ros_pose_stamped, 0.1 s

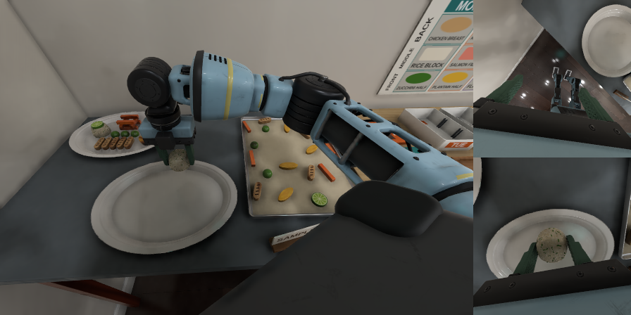R 550 -89 80, 0 -1 -100, -51 -86 1, 56. L 374 256 310, -1 0 -100, 0 -100 0, 110. Base. Head -32 45. Camera 185 -43 427, 60 -37 -71, -53 -85 0
right_pose: {position: {x: 0.5497, y: -0.0891, z: 0.0799}, orientation: {x: 0.964, y: -0.264, z: -0.001, w: 0.003}}
right_gripper: {position: 0.0558}
left_pose: {position: {x: 0.3737, y: 0.2556, z: 0.3102}, orientation: {x: 1.000, y: 0.001, z: -0.003, w: 0.001}}
left_gripper: {position: 0.1100}
base: {forward: 0.0000, left: 0.0000, turn_left: 0.000}
head: {pan: -0.557, tilt: 0.791}

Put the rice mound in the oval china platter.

right_pose: {position: {x: 0.5522, y: -0.0360, z: 0.0789}, orientation: {x: 0.965, y: -0.264, z: 0.001, w: 0.001}}
right_gripper: {position: 0.0542}
left_pose: {position: {x: 0.3736, y: 0.2557, z: 0.3102}, orientation: {x: 1.000, y: 0.001, z: -0.003, w: 0.001}}
head: {pan: -0.555, tilt: 0.793}
